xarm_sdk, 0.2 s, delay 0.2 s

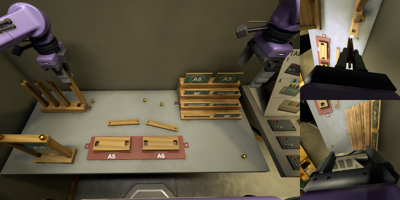R 468 -329 319, 0 0 -100, 100 0 0, 94. L 527 310 249, -1 -1 -100, 100 0 -1, 22. Head -1 54. Camera 123 -1 656, 58 -1 -81, -2 -100 0
right.set_servo_cartesian([468.4, -328.9, 319.4, 179.8, -0.2, 89.8])
right.set_gripper_position(850)
left.set_servo_cartesian([526.6, 310.2, 248.9, -179.5, 0.3, 90.2])
left.set_gripper_position(195)
head.move(-0.9, 54.5)

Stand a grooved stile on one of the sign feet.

right.set_servo_cartesian([468.5, -346.1, 301.9, 179.8, 0.0, 89.7])
left.set_servo_cartesian([484.6, 195.5, 243.3, -177.9, 2.5, 90.3])
left.set_gripper_position(1)
